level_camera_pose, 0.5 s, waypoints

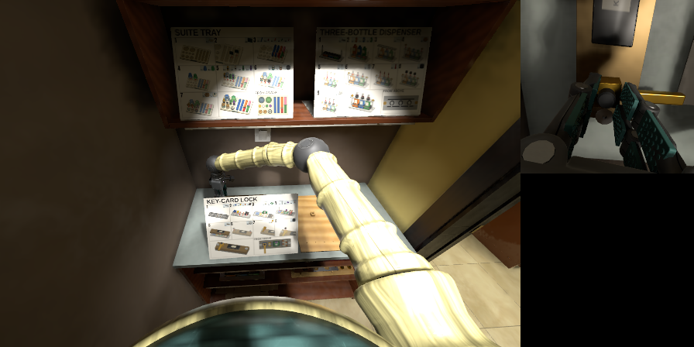R -223 751 677, -1 100 1, -15 1 -99, 27. Base. Camera 843, 0 65 76, 100 0 0
R444688419499600501485501401027 B500500500

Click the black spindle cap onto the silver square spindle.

R466682421499600500485500401054
